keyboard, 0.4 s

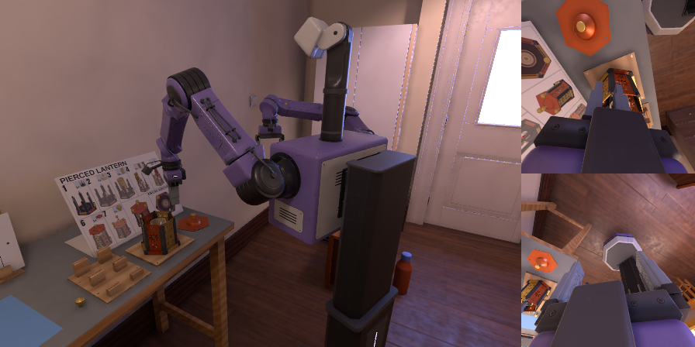R 43 340 1243, 0 100 0, 98 0 20, 94. L -317 450 978, 0 100 -1, 46 -1 -89, 21. Base. Camera 607, 0 33 94, 100 -1 0

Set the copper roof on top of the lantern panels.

L> d25 f31 w66 q16
